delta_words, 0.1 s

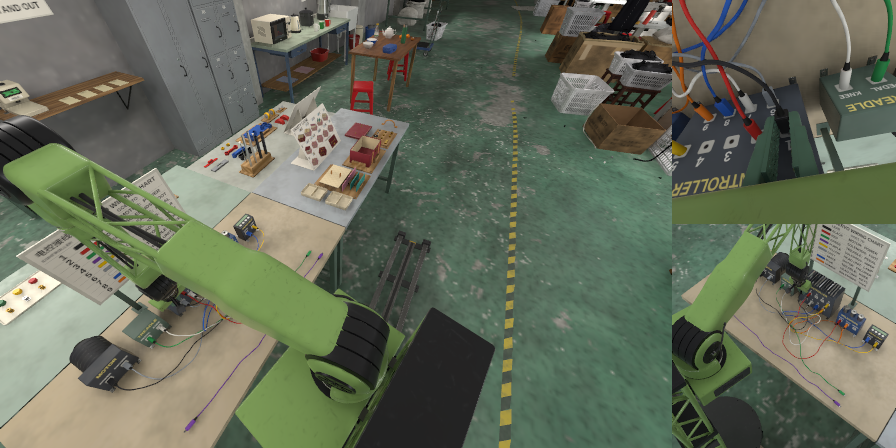R -640 960 426, -29 94 16, -44 1 -90, 15. Base. Camera 1062, 0 75 66, 100 0 0

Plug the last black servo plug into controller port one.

R left 9 away 4 tipleft 1 close 15 B500500500
